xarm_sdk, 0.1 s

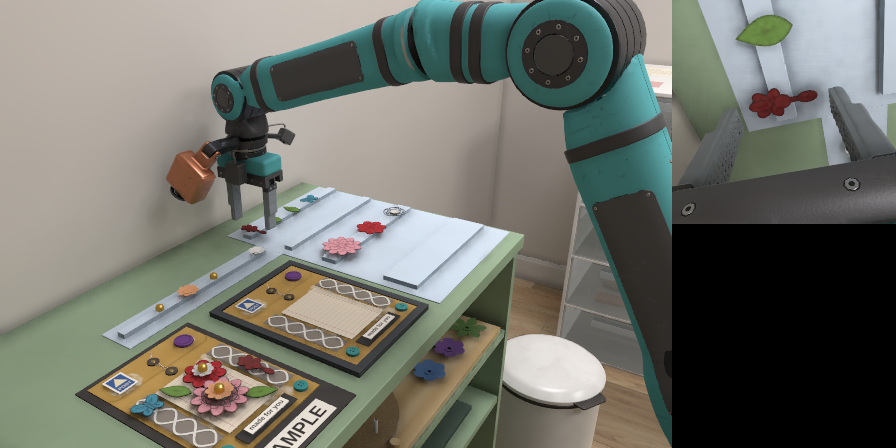R 844 -227 28, -1 1 -100, -98 19 1, 68. Camera 290 671 494, 36 -83 -42, -92 -39 -2
arm.set_servo_cartesian([844.3, -227.0, 27.8, 179.6, 0.2, -101.0])
arm.set_gripper_position(528)

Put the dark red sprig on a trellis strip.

arm.set_servo_cartesian([844.2, -227.6, 16.2, 179.7, 0.2, -101.0])
arm.set_gripper_position(534)
